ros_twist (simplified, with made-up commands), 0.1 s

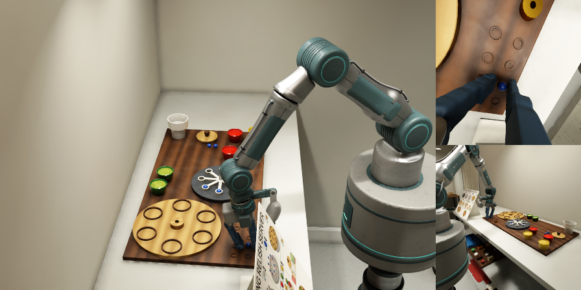R 464 267 889, -20 -3 -98, -97 -9 20, 24. Base. Camera 414 1546 2026, 10 -84 -53, -99 -11 0

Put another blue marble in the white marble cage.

twist: {linear: {x: -0.002, y: -0.001, z: -0.003}, angular: {x: 0.00, y: 0.00, z: 0.00}}
gripper: {position: 0.024}
cmd_vel: {linear: {x: 0.000, y: 0.000}, angular: {z: 0.00}}
